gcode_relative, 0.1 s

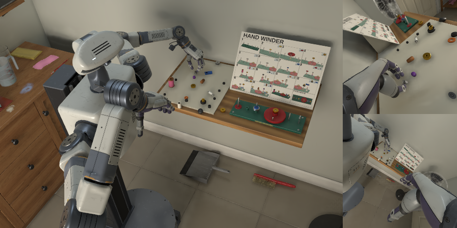R 299 -118 458, -1 0 -100, 18 98 0, 96, tips 15 -12 123, 21 106 124, 4 106 125, -13 107 122, -28 104 102. L 158 677 46, 0 0 -100, -99 11 0, 22, tips 15 -28 124, 23 -65 126, 6 -65 126, -10 -40 66, -21 -39 60. Base. Camera 680 -744 1186, -32 64 -70, 93 36 -9

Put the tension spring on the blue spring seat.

T2 G91 G1 X-0.1 Y0.1 Z-5.0 A0.0 B0.0 C0.0 S21.9
